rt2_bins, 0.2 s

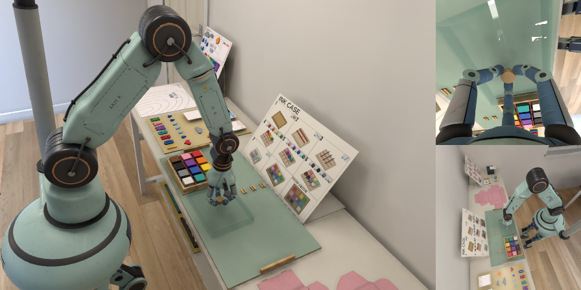R 379 -43 56, -1 0 -100, -70 71 1, 19, tips 0 -18 146, 15 9 146, -15 9 146. Base. Camera 12 -705 836, 38 71 -59, 90 -44 4

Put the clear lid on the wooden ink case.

0 128 128 131 128 128 128 247 128 127 128 128 128 128 128 128 128 128 128 128
